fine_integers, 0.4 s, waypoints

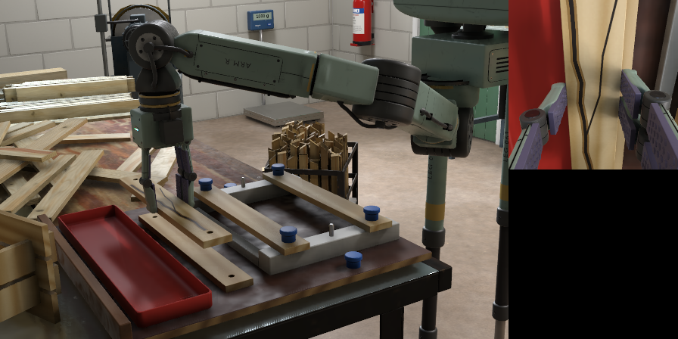R 821 9 108, -1 0 -100, -100 -1 1, 45. Camera 1198 1013 474, -45 -84 -29, -88 48 -4
82066,923,10762,22337,-22005,-39,4517

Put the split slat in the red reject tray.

89366,756,9518,22259,-22294,23,3583
